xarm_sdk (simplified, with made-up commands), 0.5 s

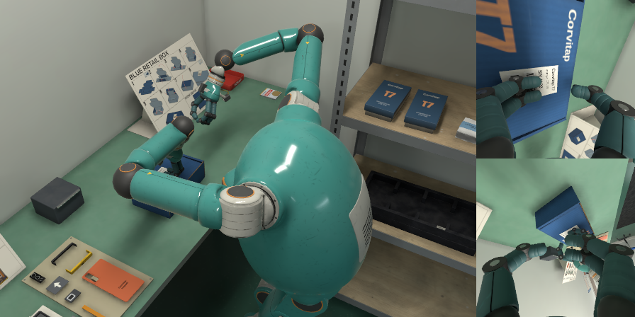R 418 -279 189, 25 55 -80, -79 59 15, 25, tips 0 -21 129, 12 20 131, -12 20 131. L 484 -107 90, 46 -5 -89, 88 -9 46, 41, tips 0 31 129, 12 -27 130, -12 -27 130. Base. Camera -243 1019 1201, 28 -72 -63, -93 -36 -1
right.set_servo_cartesian([418.1, -279.0, 189.2, 169.1, 35.4, -132.8])
right.set_gripper_position(165)
right.move_thumb(0.0, -21.3, 129.4)
right.move_index(11.5, 20.3, 130.7)
right.move_middle(-11.5, 20.3, 130.7)
left.set_servo_cartesian([483.8, -106.8, 90.4, 152.4, 0.2, 84.3])
left.set_gripper_position(276)
left.move_thumb(0.0, 30.7, 129.4)
left.move_index(11.5, -27.3, 129.7)
left.move_middle(-11.5, -27.4, 129.8)
base.move(0.0, 0.0, 0.0)

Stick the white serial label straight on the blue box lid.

right.set_servo_cartesian([418.6, -279.3, 189.3, 169.2, 35.4, -132.8])
right.set_gripper_position(164)
right.move_thumb(0.0, -21.5, 129.7)
right.move_index(11.5, 20.1, 130.7)
right.move_middle(-11.5, 20.7, 130.6)
left.set_servo_cartesian([461.6, -103.6, 108.8, 152.1, -0.2, 84.3])
left.set_gripper_position(334)
left.move_thumb(0.0, 30.9, 129.9)
left.move_index(11.5, -36.2, 131.8)
left.move_middle(-11.5, -36.2, 132.0)
base.move(0.1, 0.2, 0.0)
